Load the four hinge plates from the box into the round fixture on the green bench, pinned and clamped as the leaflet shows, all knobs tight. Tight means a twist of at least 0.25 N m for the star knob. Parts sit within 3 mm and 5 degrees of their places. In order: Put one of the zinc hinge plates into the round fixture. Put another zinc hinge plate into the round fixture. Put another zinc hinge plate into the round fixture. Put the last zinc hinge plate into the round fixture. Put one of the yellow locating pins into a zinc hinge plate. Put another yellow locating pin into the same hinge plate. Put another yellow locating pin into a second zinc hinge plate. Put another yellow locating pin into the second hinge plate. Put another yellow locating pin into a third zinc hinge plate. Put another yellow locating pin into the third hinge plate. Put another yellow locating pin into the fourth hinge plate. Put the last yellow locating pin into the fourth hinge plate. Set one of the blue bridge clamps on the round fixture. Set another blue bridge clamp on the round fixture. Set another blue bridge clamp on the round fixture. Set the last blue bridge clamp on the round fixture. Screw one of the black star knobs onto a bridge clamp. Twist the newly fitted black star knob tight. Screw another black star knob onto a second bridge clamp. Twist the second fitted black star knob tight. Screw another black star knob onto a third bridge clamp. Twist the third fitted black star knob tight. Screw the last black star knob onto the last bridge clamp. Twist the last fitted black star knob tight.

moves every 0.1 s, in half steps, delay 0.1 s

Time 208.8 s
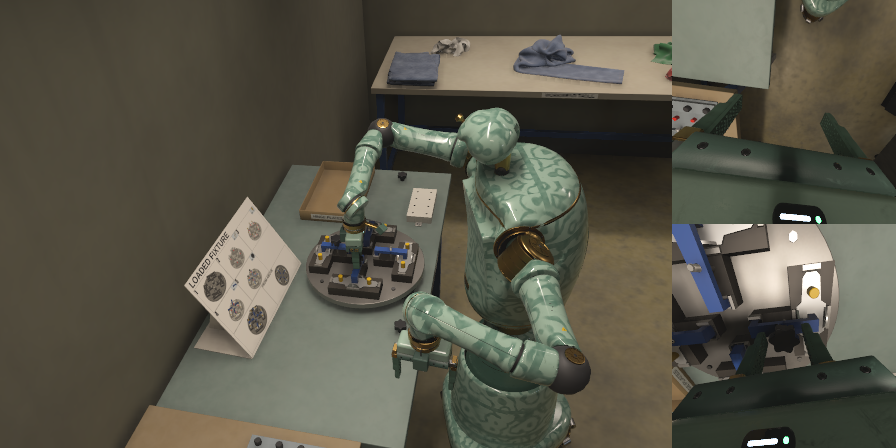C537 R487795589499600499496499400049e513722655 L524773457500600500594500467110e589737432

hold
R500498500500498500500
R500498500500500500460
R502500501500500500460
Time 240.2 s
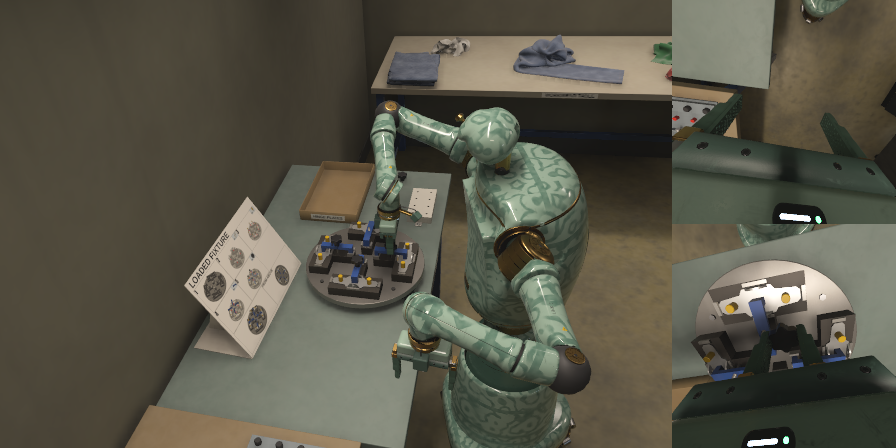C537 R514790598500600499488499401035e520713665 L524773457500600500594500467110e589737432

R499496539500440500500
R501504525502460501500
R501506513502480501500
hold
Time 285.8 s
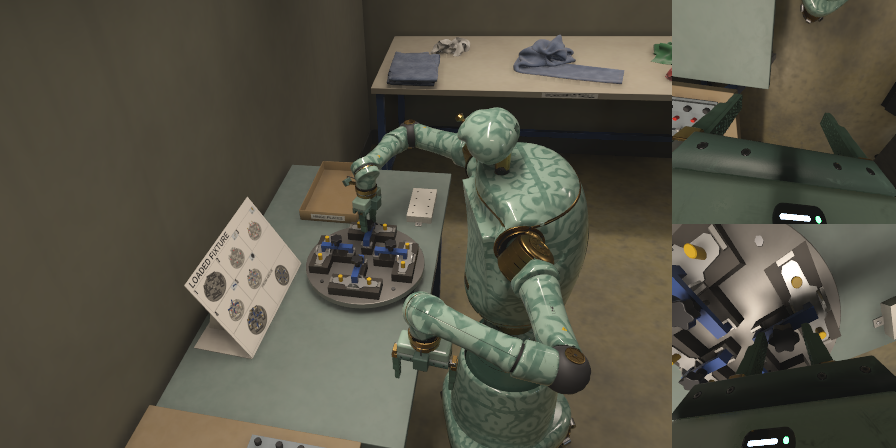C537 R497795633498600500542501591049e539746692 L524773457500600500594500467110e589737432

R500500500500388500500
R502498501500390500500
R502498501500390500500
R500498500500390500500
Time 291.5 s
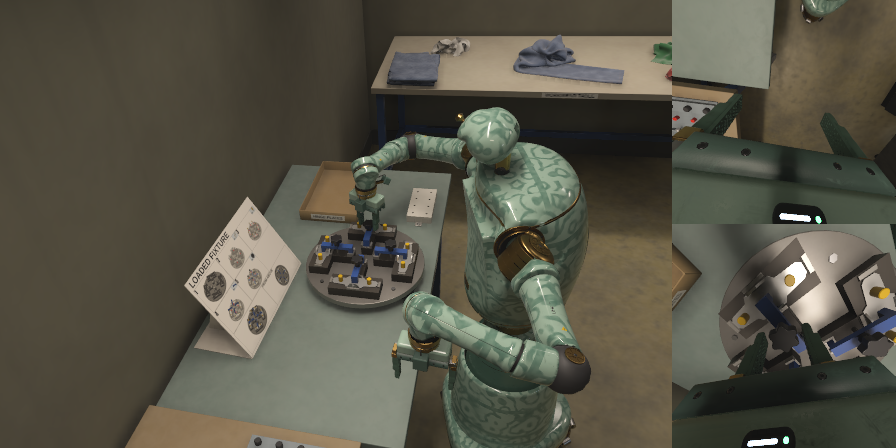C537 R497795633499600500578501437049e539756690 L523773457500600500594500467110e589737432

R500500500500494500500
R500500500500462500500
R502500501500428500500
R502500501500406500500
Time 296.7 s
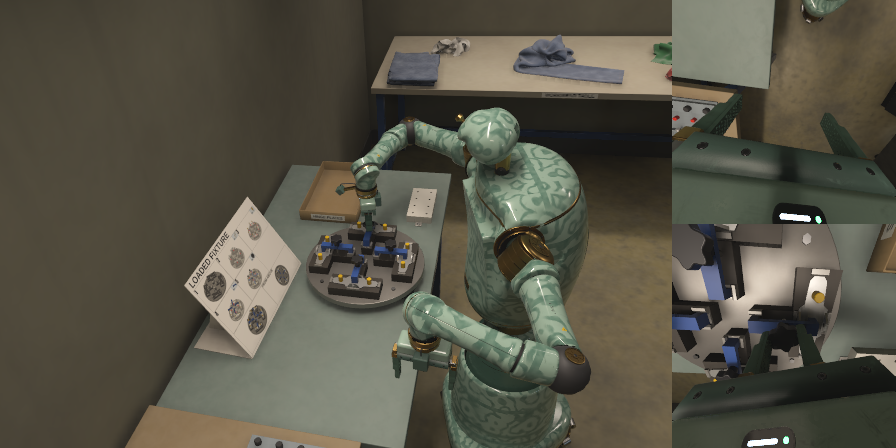C537 R497795632499600500506500600035e539743693 L524773457500600500594500467110e589737432

R500498500500610500500
R500498500500610500500
R500498500500610500500
R500498500500612500500
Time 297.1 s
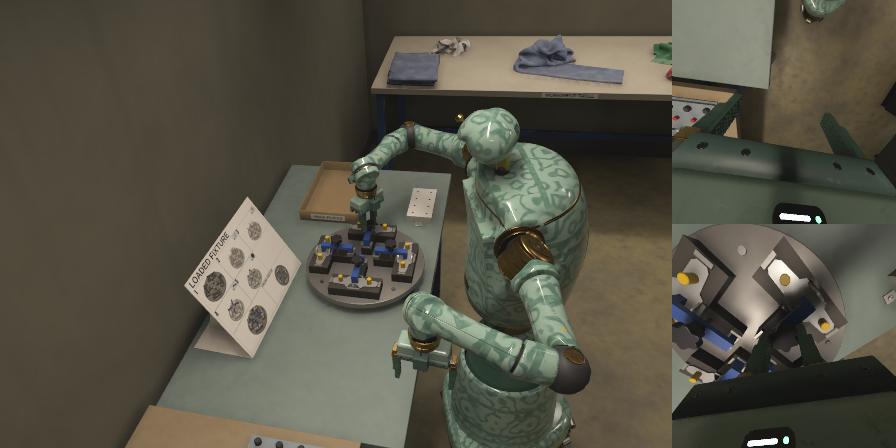C537 R497795632499600500578501563035e539747692 L524773457500600500594500467110e589737432

R500498500500612500500
R500498500500610500500
R500498500500608500500
R500498500500602500500
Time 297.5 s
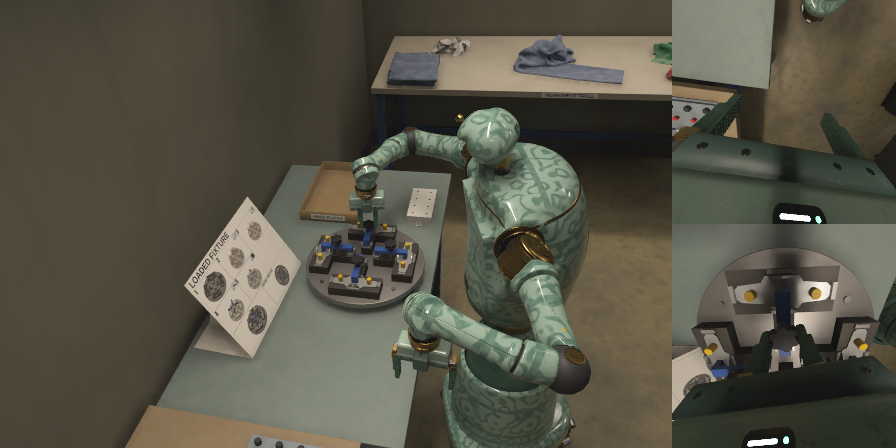C537 R497795632499600500599501485035e539752691 L523773457500600500594500467110e589737432

R500498500500588500500
R502498501500552500500
hold
hold
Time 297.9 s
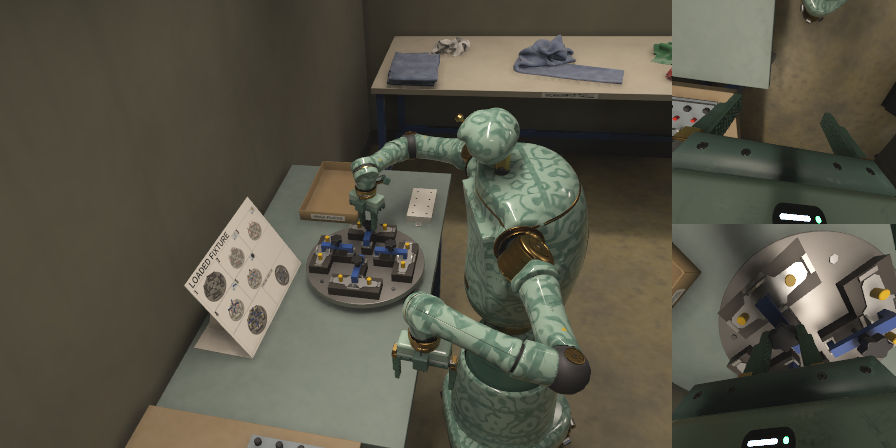C537 R497795632499600500578500438035e539756690 L523773457500600500594500467110e589737432

hold
R502498501500500500514
hold
hold
hold
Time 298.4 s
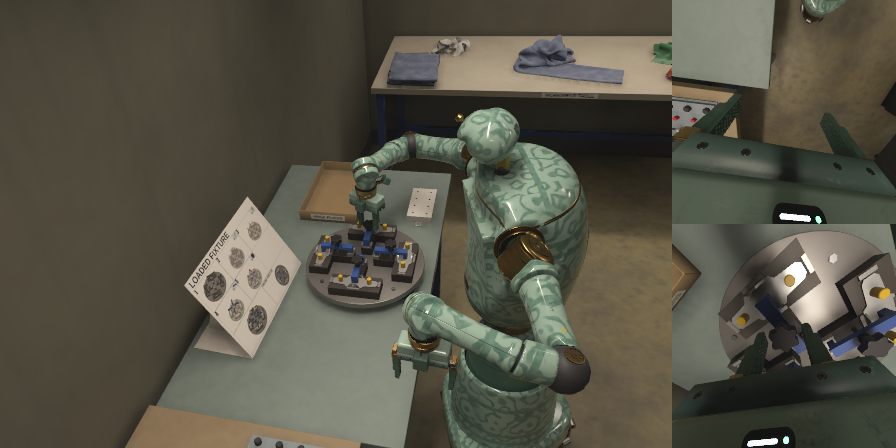C537 R497795633499600500578500437049e539756690 L523773457500600500594500467110e589737432

R500500500500480500500
R500500500500444500500
R500498500502416501500
R502498501500400500500
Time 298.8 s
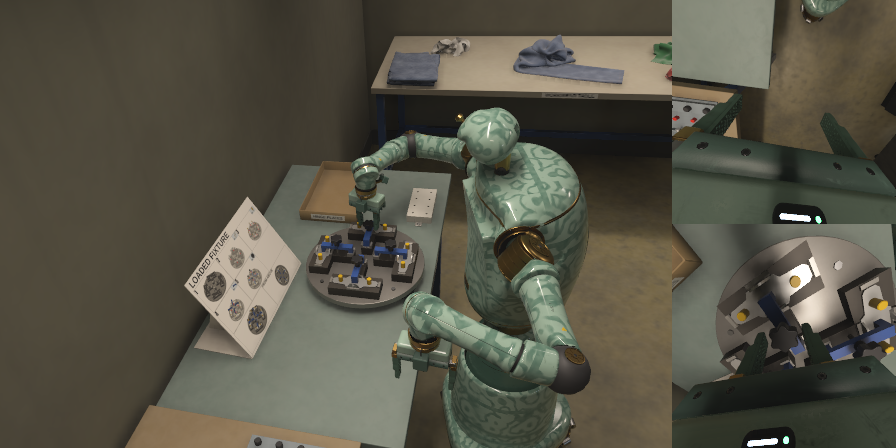C537 R497795633499600500588501453049e539754691 L523773457500600500594500467110e589737432

R502500501500392500500
R500500500500390500500
R500498500500390500500
R500498500500388500500
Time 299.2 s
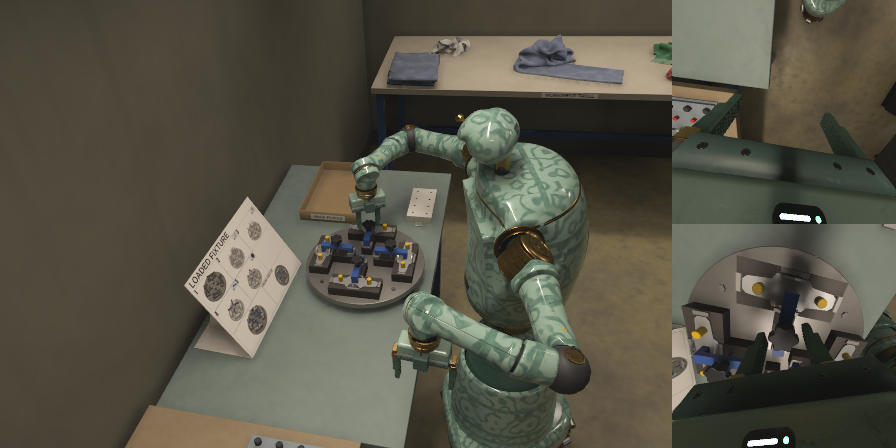C537 R497795632499600500596501529049e539749692 L524773457500600500594500467110e589737432

R502498501500388500500
R502498501500390500500
R500500500500390500500
R500500500500390500500
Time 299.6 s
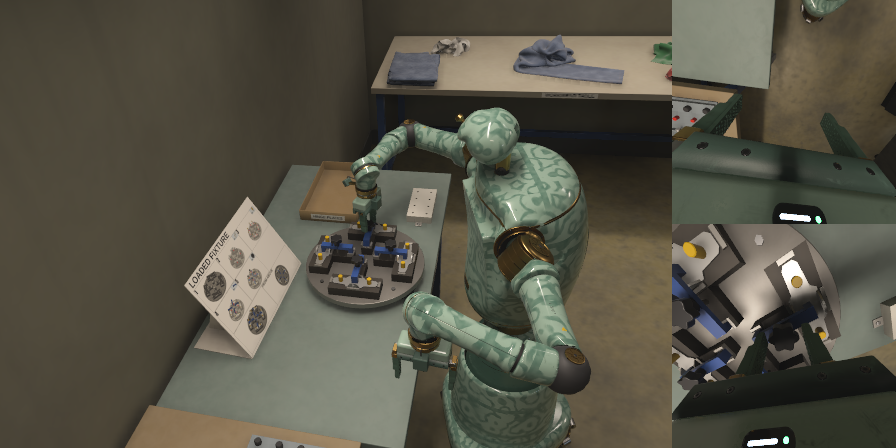C537 R497795633499600500542500591049e539745692 L524773457500600500594500467110e589737432

R500498500498390499500
R500498500498390499500
R502498501500388500500
R502500501500390500500
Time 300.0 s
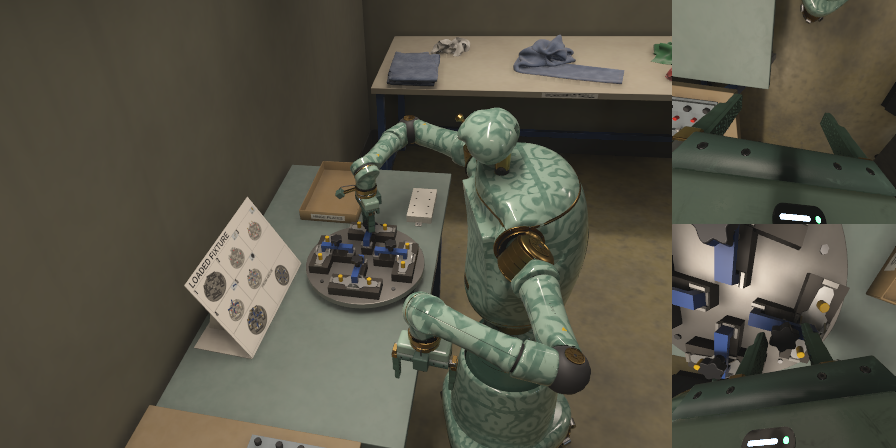C537 R497795632499600499461500592049e539741693 L524773457500600500594500467110e589737432

R500500500500390500500
R500498500500390500500
R500498500500388500500
R502498501500388500500
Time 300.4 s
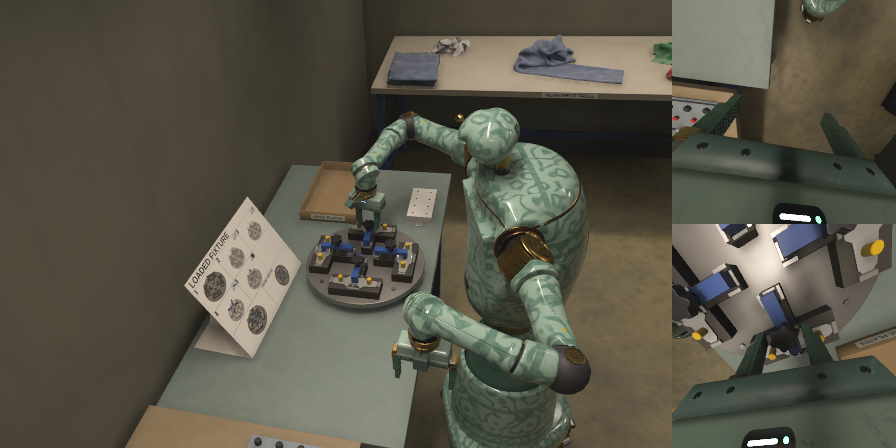C537 R497795632499600500406499534049e538738693 L523773457500600500594500467110e589737432

R502498501500390500500
R500500500500390500500
R500500500500390500500
R500498500500390500500
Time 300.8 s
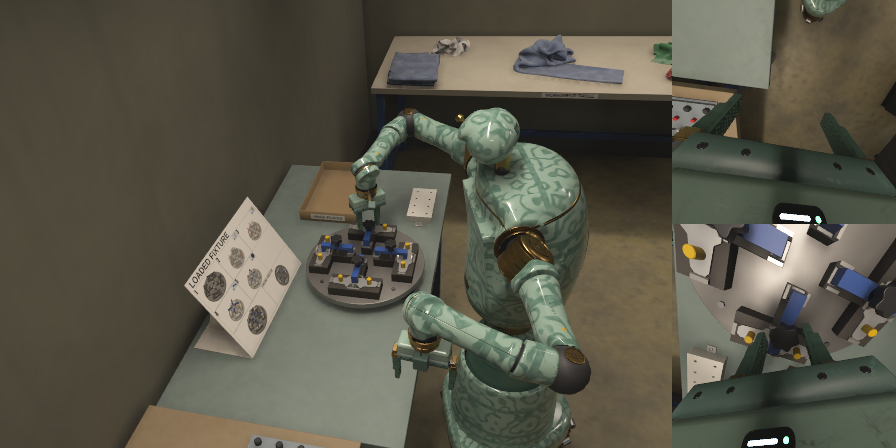C537 R497795632499600500412499453049e538734693 L524773457500600500594500467110e589737432

R502498501500394500500
R502500501500402500500
R500500500500430500500
R500498500500466500500
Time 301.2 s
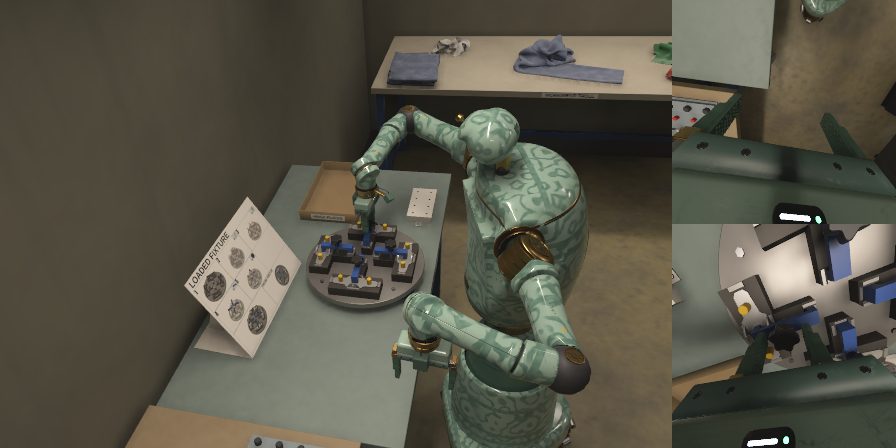C537 R497795633499600500471499404049e538731692 L524773457500600500594500467110e589737432

hold
hold
R502500501500502500460
R502500501500502500460
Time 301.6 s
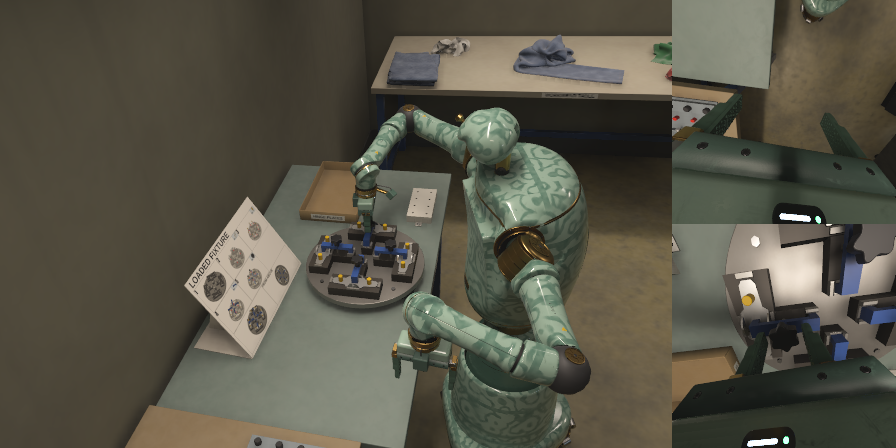C537 R497795633499600500486499401049e538731692 L524773457500600500594500467110e589737432

R500500500500500500460
R499500502500500500490
R499500502500520500490
R499500502500556500490
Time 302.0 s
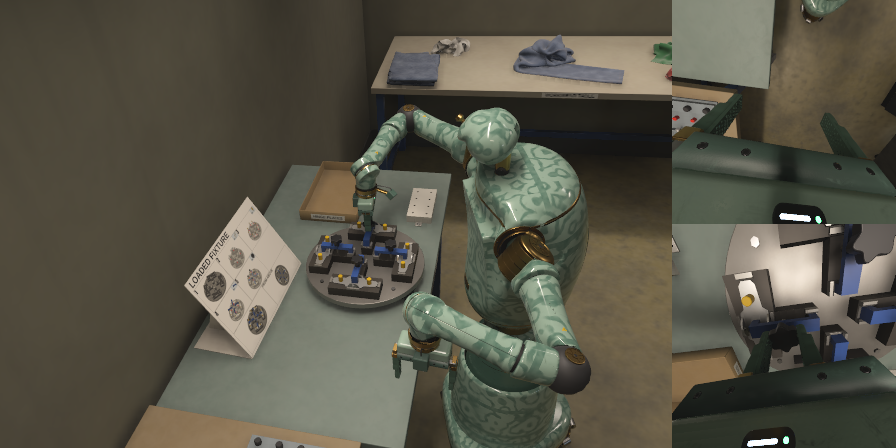C537 R497795632499600500485499401035e538731692 L524773457500600500594500467110e589737432

R499500502500586500500
R499500502500602500500e500506500
R499500502500610500500
R499500502500612500500
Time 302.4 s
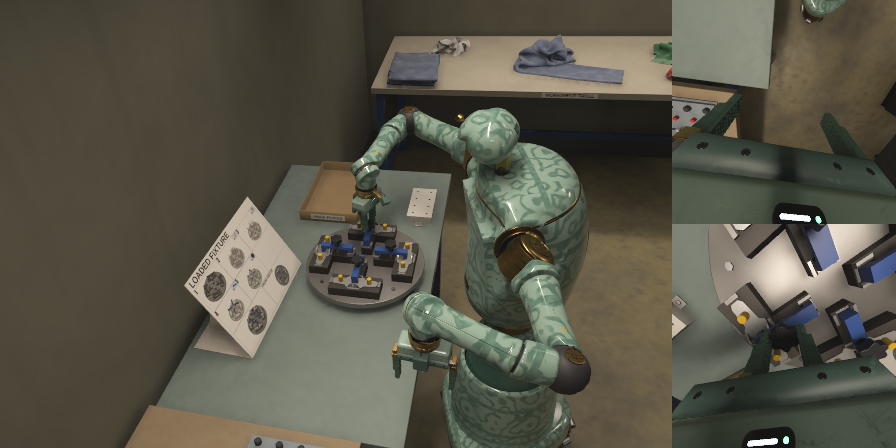C537 R497795632499600500435499424035e538733693 L524773457500600500594500467110e589737432

R499500502500612500500
R499500502498612499500
R501500502498612499500
R501500502500612500500
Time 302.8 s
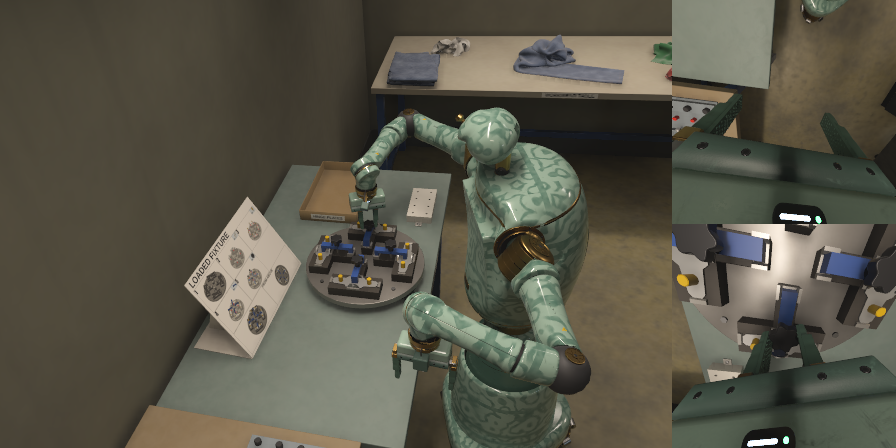C537 R497795632499600500400499496035e538736693 L524773457500600500594500467110e589737432

R501500502500612500500
R502500501500612500500
R502500501500612500500
R502500501500612500500
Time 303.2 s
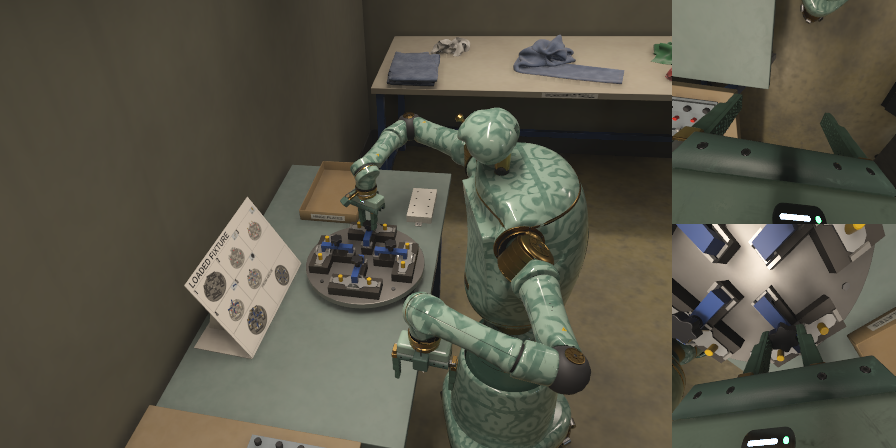C537 R497795632499600500430499572035e538739693 L523773457500600500594500467110e589737432

R502500501499612502500
R502500501499610502500
R502500501500610500500
R502500501499610502500
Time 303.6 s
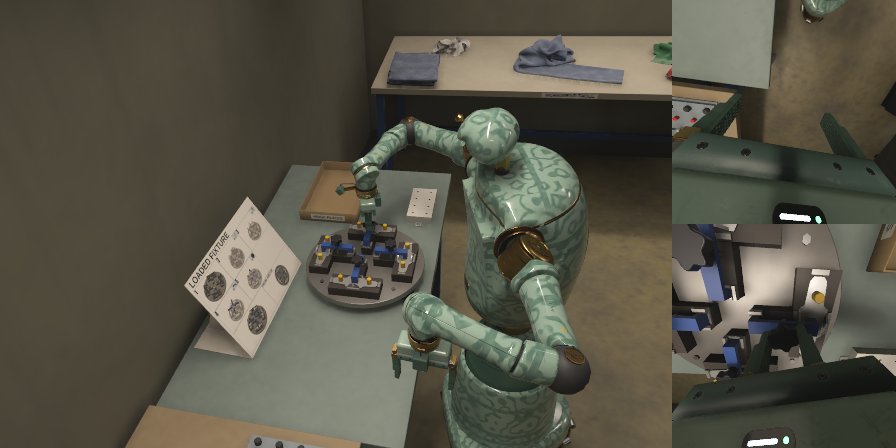C537 R497795632499600500507500600035e539743693 L523773457500600500594500467110e589737432

R502500501499612502500
R502500501500612500500
R502500501500612500500
R502500501500610500500
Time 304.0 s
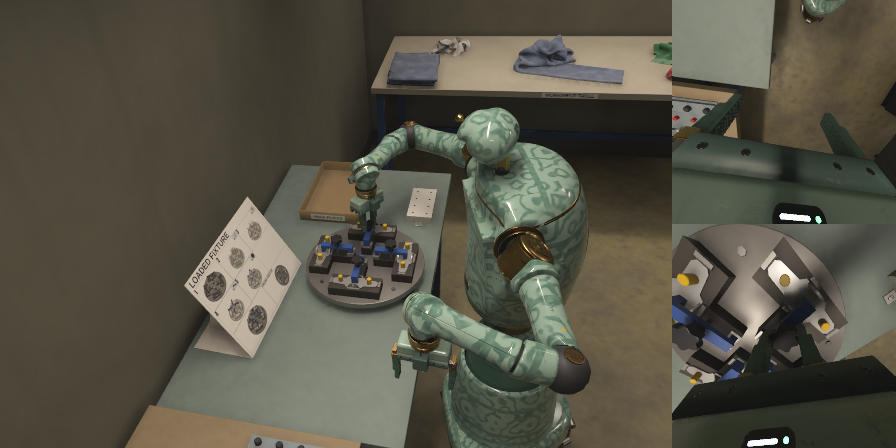C537 R497795633499600500578501562035e539748692 L523773457500600500594500467110e589737432

R500500500500610500500
R500500500500610500500
R500500500500606500500
R500500500500598500500
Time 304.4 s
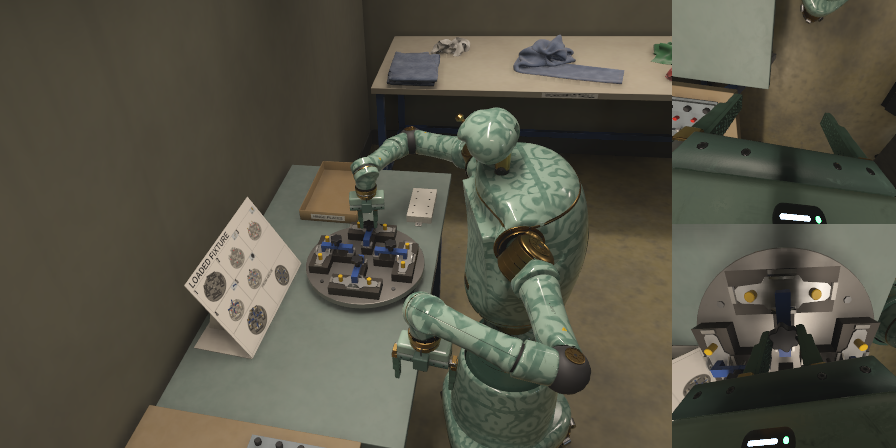C537 R497795633499600500599501485035e539752691 L524773457500600500594500467110e589737432

R500500500500570500500
R500500500500534500500
hold
hold
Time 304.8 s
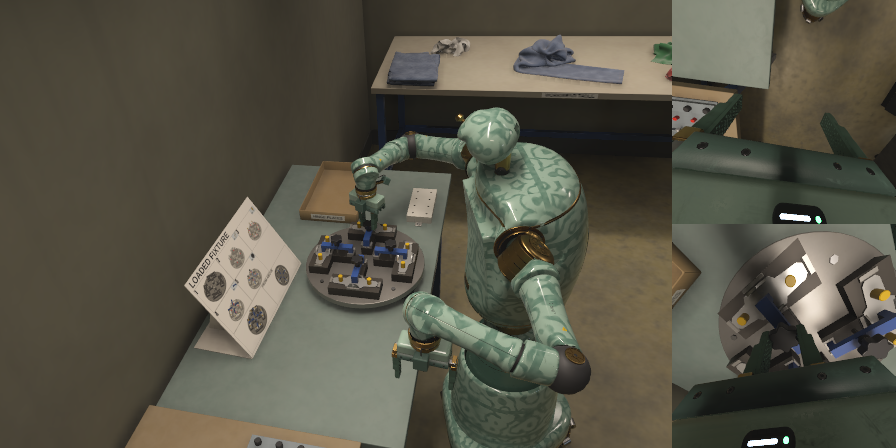C537 R497795633499600500578500438035e539756690 L524773457500600500594500467110e589737432

R500500500500498500514
hold
hold
hold
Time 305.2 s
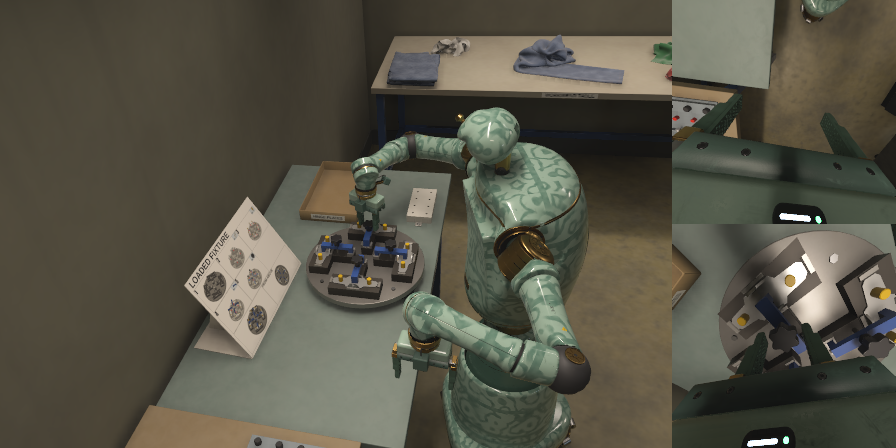C537 R497795633499600500578500438049e539756690 L523773457500600500594500467110e589737432

R502498501500494500500
R502498501500464500500
R500500500500430500500
R500500500500406500500
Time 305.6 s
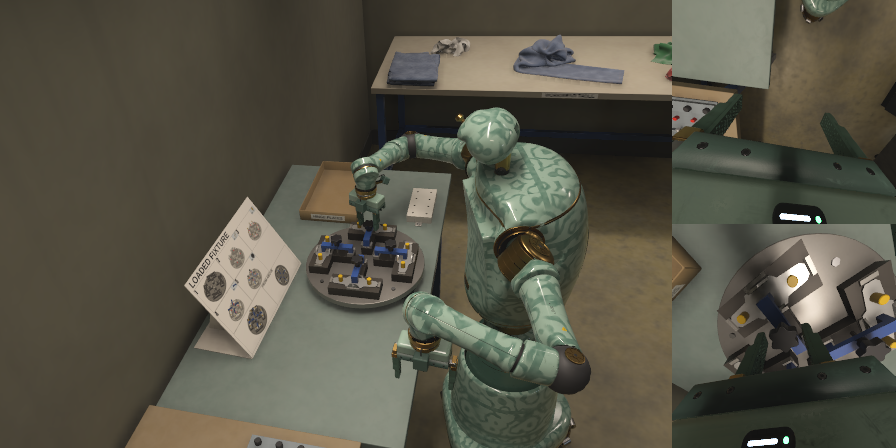C537 R497795633499600500585500447049e539755690 L524773457500600500594500467110e589737432

R500498500500394500500
R502498501500390500500
R502500501500388500500
R502500501499390502500
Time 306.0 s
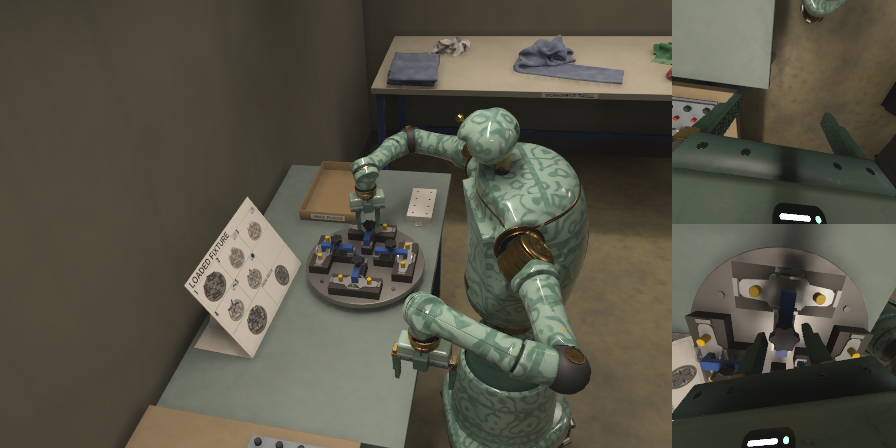C537 R497795633499600500598501520049e539750691 L523773457500600500594500467110e589737432

R500498500499390502500
R500498500500388500500
R500498500500388500500
R500498500500390500500
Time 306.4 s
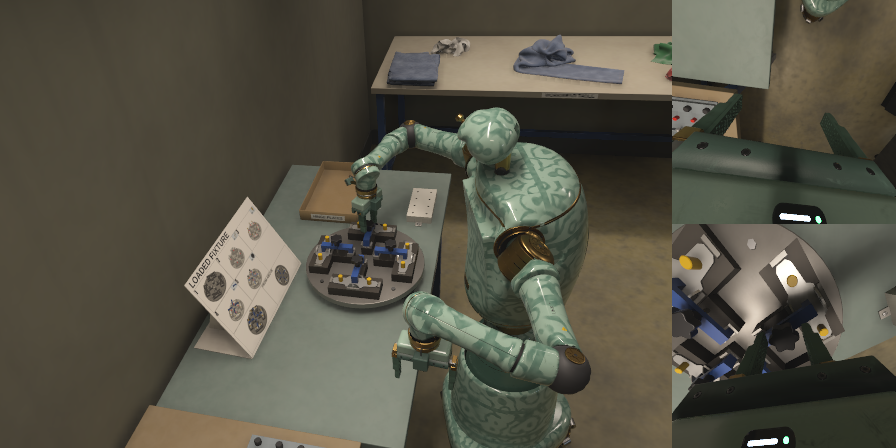C537 R497795633498600500551501586049e539746692 L524773457500600500594500467110e589737432

R502498501500390500500
R502500501500390500500
R502500501500390500500
R500498500500388500500
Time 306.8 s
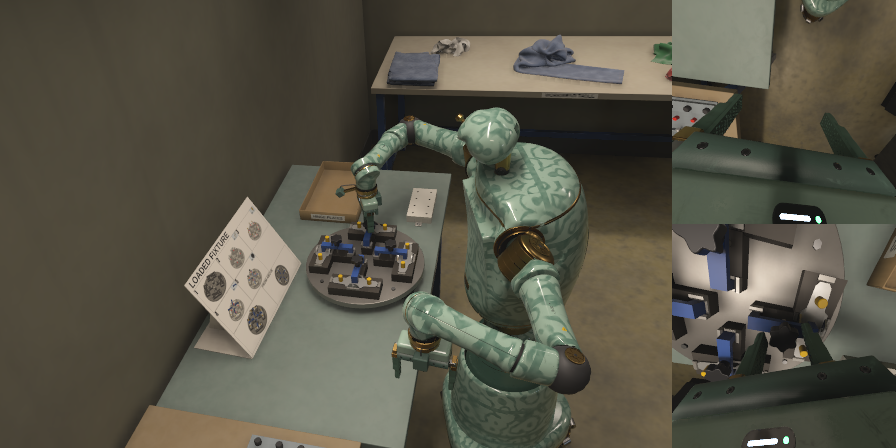C537 R497795633499600500471500596049e539742693 L524773457500600500594500467110e589737432

R500498500500390500500
R500500500500390500500
R500500500500390500500
R500498500500390500500
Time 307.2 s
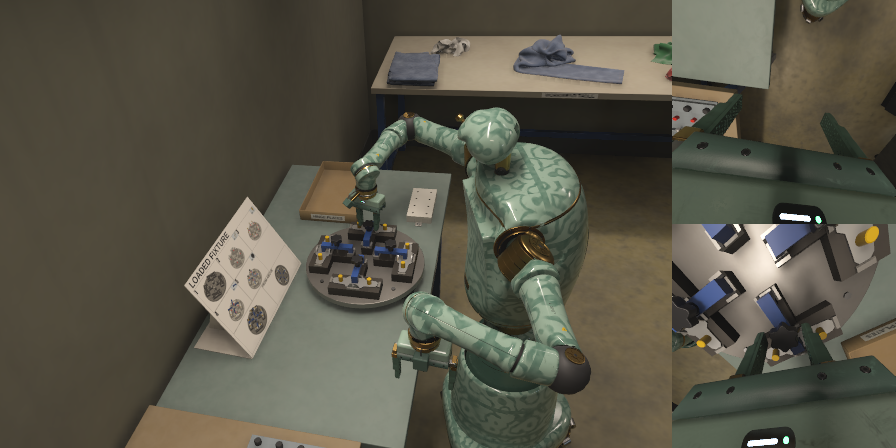C537 R497795633499600500410499543049e538738693 L524773457500600500594500467110e589737432

R502498501500388500500
R502500501500388500500
R500498500500390500500
R500498500500390500500
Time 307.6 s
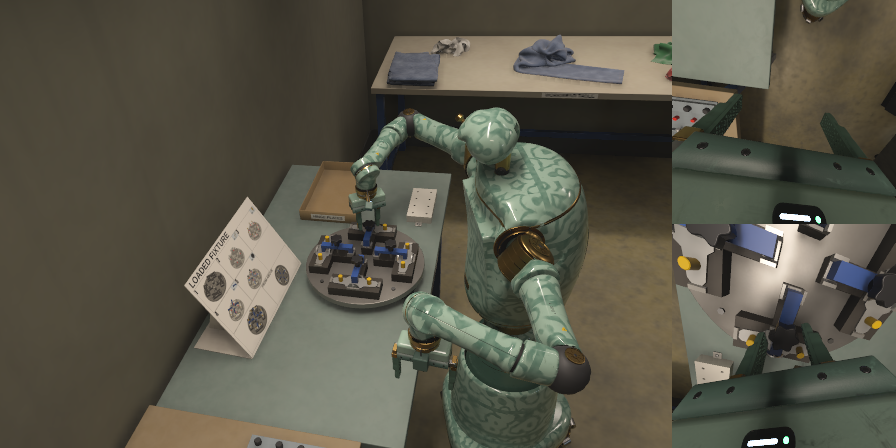C537 R497795633499600500407499462049e538735693 L524773457500600500594500467110e589737432

R502500501500392500500
R502500501500398500500e499480498
R500498500500412500500
R500498500500448500500
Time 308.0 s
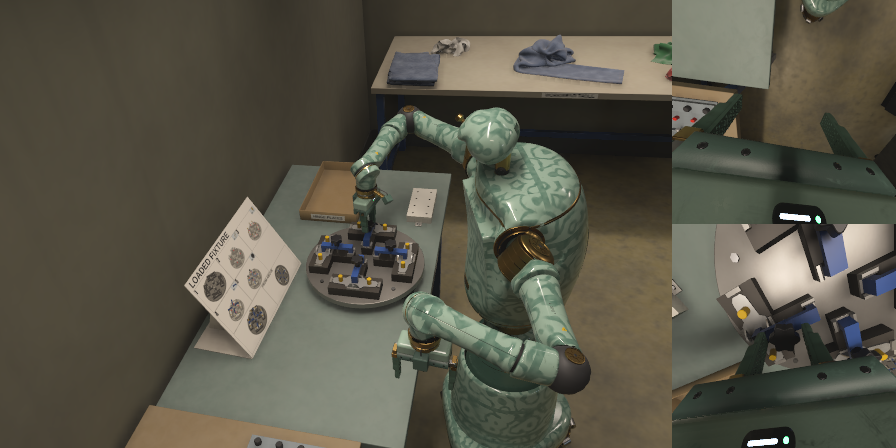C537 R497795633499600499463499407049e538731693 L524773457500600500594500467110e589737432

hold
hold
R502498501500500500460
R500498500500500500460
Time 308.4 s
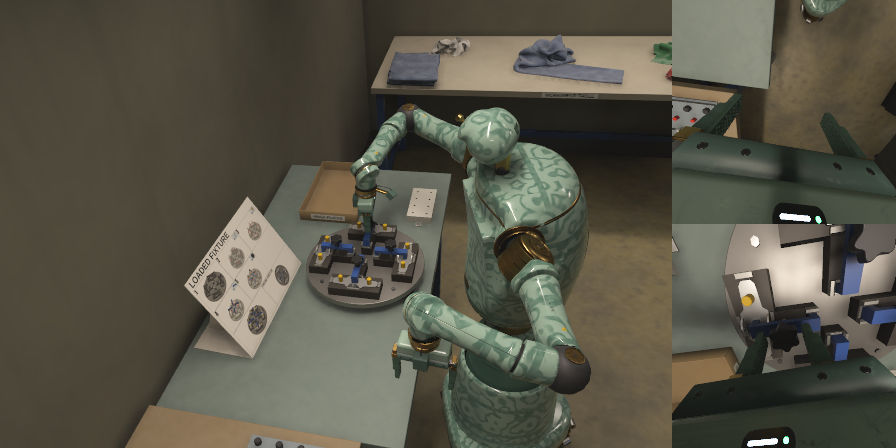C537 R497795633499600499485499401049e538730692 L524773457500600500594500467110e589737432

R500500500500500500463
hold
R499500502501506498500
R500500500500536500500
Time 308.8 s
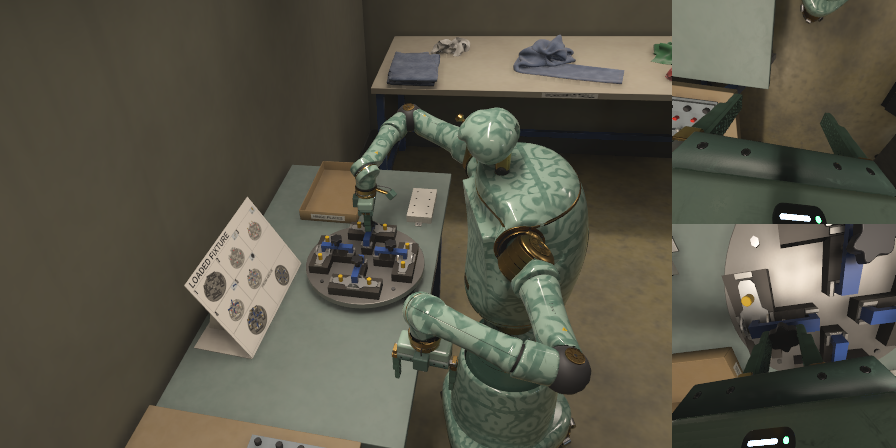C537 R497795632499600499485499401035e538730692 L524773457500600500594500467110e589737432

R500500500500568500500
R501500502500590500500
R501500502500600500500
R500500500500602500500
